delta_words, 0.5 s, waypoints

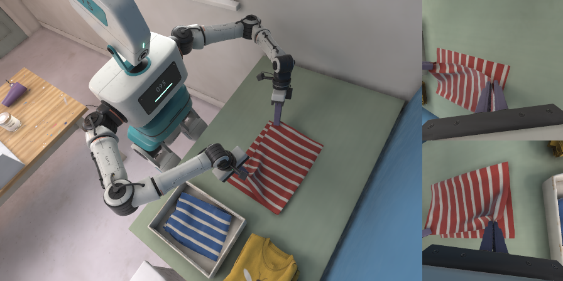R -54 934 383, 26 95 15, -77 30 -56, 3. L 102 935 608, -11 93 -35, 28 36 89, 9. Base. Camera 1004, -17 85 50, 98 20 0

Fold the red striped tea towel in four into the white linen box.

R left 27 down 24 away 21 tipnear 5 ccw 12 tipleft 6 open 3 L left 28 down 24 away 19 tipaway 6 cw 14 tipright 4 close 4 B500500500
